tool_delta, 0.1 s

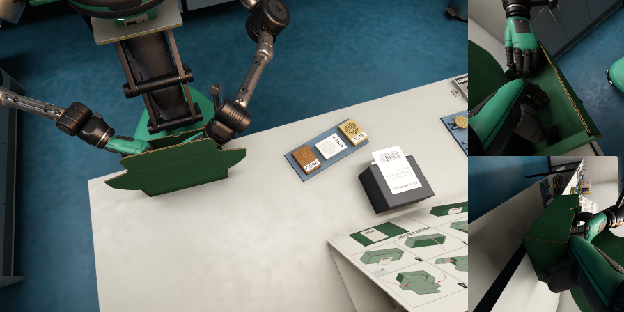R -252 691 247, 19 72 -67, 95 3 31, 3, tips 12 37 123, 17 55 124, 2 54 125, -12 54 121, -28 53 109. L -114 696 298, 2 100 -1, 96 -1 27, 43, tips 15 -18 124, 21 -76 126, 4 -76 126, -12 -76 122, -27 -78 109. Base. Camera 1565, -2 92 40, 100 2 0

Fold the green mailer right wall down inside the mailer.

R496498505498502502497t509536480i503482492m503488494r501494497l501499500 L495502506497501500501t500501499i502498500m500500499l500500500 B500500500
